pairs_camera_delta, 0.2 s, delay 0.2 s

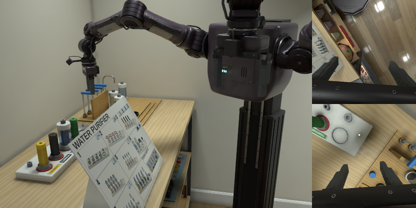R -315 -69 1408, 2 95 32, -39 -28 88, 68. L 197 -42 693, 2 95 32, 68 22 -70, 110. Base. Camera 1363, -2 -95 -32

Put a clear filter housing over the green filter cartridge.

R: position x=+23 y=-30 z=+93 rotation rx=+0.1 ry=+0.5 rz=+0.0 | L: position x=+0 y=+0 z=+0 rotation rx=+0.0 ry=+0.0 rz=+0.0 | base forward=+0 left=+0 turn_left=+0.0
